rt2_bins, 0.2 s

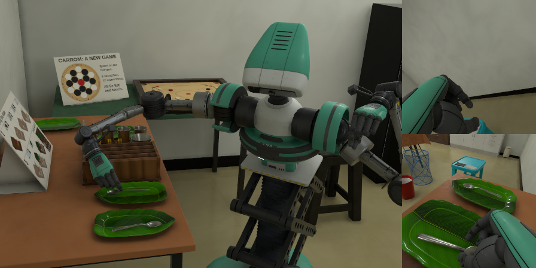R 489 -427 38, -37 32 -87, 65 76 1, 11, tips 15 28 124, 15 66 126, 6 43 74, -10 40 66, -21 39 60. L 370 330 350, 47 -9 -88, -87 14 -48, 8, tips 15 -30 125, 15 -63 126, 7 -44 74, -10 -40 66, -21 -39 59. Base. Camera 1612 545 816, -81 -46 -36, -51 86 4

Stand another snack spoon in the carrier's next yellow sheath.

0 128 127 124 128 126 132 225 128 128 128 128 128 128 128 128 128 128 128 128 128 128 128 128 128 128 128 128 128 232 128 128 128 128 128 128 128 128 128 128 128 128 128 128 128 128 128 128
